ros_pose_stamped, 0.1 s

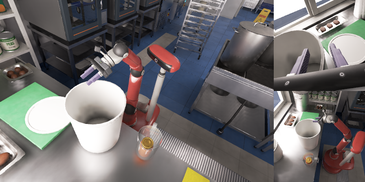R 421 -64 319, 86 -27 -44, -33 -94 -5, 49. Camera 796 394 829, -64 -31 -70, -53 84 12
pose: {position: {x: 0.4209, y: -0.0637, z: 0.3195}, orientation: {x: 0.834, y: -0.154, z: 0.526, w: 0.066}}
gripper: {position: 0.0492}

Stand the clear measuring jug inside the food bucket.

pose: {position: {x: 0.3871, y: -0.0379, z: 0.3412}, orientation: {x: 0.841, y: -0.157, z: 0.515, w: 0.053}}
gripper: {position: 0.0472}
